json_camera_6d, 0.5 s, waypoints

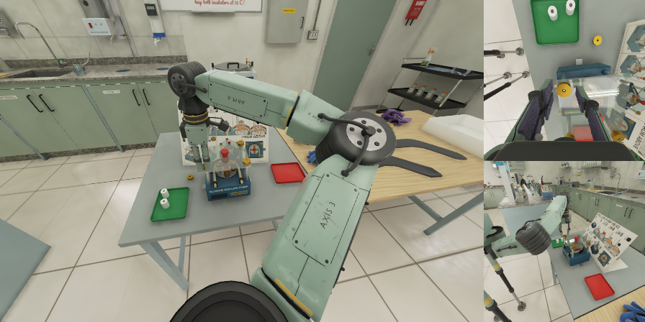R -122 1 529, 0 76 65, -8 -65 76, 41. Base. Camera 1311, 0 -76 -65
{"arm": {"position": [-0.122, 0.001, 0.529], "rotation": [-0.997, 0.048, -0.061, -0.078, -0.647, 0.758], "gripper": 0.041}, "base": [0.000, 0.000, 0.000]}

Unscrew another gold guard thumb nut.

{"arm": {"position": [-0.121, 0.010, 0.535], "rotation": [-0.997, 0.051, -0.062, -0.081, -0.643, 0.762], "gripper": 0.019}, "base": [0.000, 0.000, 0.000]}
